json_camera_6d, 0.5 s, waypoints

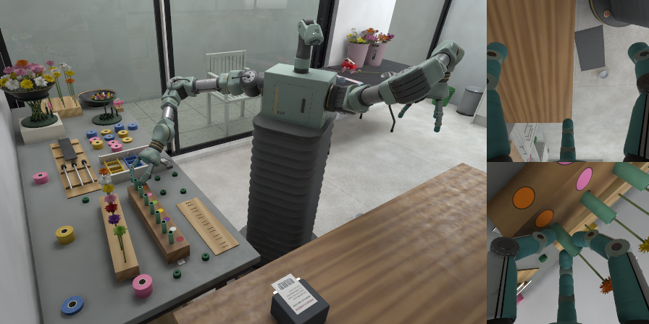R -440 79 1338, -39 87 -30, -22 -40 -89, 21, tips 0 -25 147, 15 6 146, -14 5 146. L 680 -161 1211, -4 86 51, -90 -26 36, 142, tips 0 82 147, 71 -41 147, -71 -41 147. Base. Camera 858, 4 -86 -51
{"right": {"position": [-0.440, 0.079, 1.338], "rotation": [0.894, 0.283, -0.347, -0.217, -0.403, -0.889], "gripper": 0.021, "thumb": [0.000, -0.025, 0.147], "index": [0.015, 0.006, 0.146], "middle": [-0.014, 0.005, 0.146]}, "left": {"position": [0.680, -0.161, 1.211], "rotation": [-0.441, 0.445, -0.780, -0.897, -0.258, 0.360], "gripper": 0.142, "thumb": [0.000, 0.082, 0.147], "index": [0.071, -0.041, 0.147], "middle": [-0.071, -0.041, 0.147]}, "base": [0.000, 0.000, 0.000]}

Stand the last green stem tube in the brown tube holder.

{"right": {"position": [-0.433, 0.051, 1.341], "rotation": [0.895, 0.279, -0.347, -0.241, -0.351, -0.905], "gripper": 0.030, "thumb": [0.000, -0.031, 0.147], "index": [0.019, 0.008, 0.147], "middle": [-0.018, 0.007, 0.147]}, "left": {"position": [0.680, -0.161, 1.211], "rotation": [-0.441, 0.445, -0.780, -0.897, -0.258, 0.359], "gripper": 0.142, "thumb": [0.000, 0.082, 0.147], "index": [0.071, -0.041, 0.147], "middle": [-0.071, -0.041, 0.147]}, "base": [0.000, 0.000, 0.000]}
